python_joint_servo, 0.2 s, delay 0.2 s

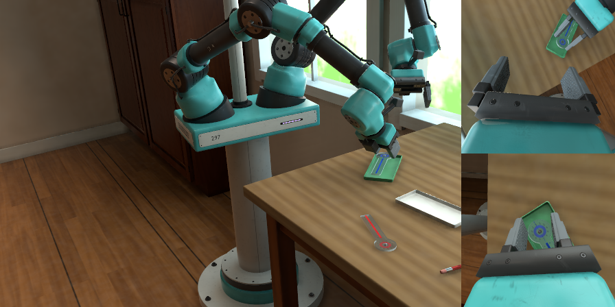R joints -27 68 72 28 50 78, 617 195 41, -25 57 -78, 92 39 -1, 44. L joints 28 25 122 103 29 25, 528 336 131, 72 -38 -58, -43 -90 5, 94. Camera 1759 -605 610, -89 27 -37, 33 94 -10
right.servo_j([-0.480, 1.185, 1.256, 0.485, 0.866, 1.354])
right.gripper.move(0.044)
left.servo_j([0.489, 0.441, 2.128, 1.791, 0.506, 0.442])
left.gripper.move(0.094)

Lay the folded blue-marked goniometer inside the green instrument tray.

right.servo_j([-0.491, 1.197, 1.249, 0.489, 0.863, 1.353])
right.gripper.move(0.033)
